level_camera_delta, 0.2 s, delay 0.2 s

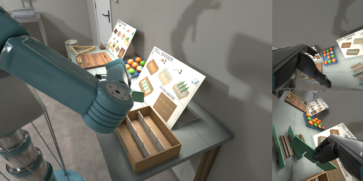R -55 477 686, 2 100 7, 28 -7 96, 0, tips 15 39 124, 22 52 126, 4 54 125. L -246 30 854, 0 100 0, -58 0 -81, 96, tips 15 12 123, 21 -106 124, 4 -106 125. Base. Camera 623, 0 56 83, 100 0 0

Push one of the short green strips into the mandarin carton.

R523501458500464500500t501510497i499494497m500498499 L500500500 B500500500
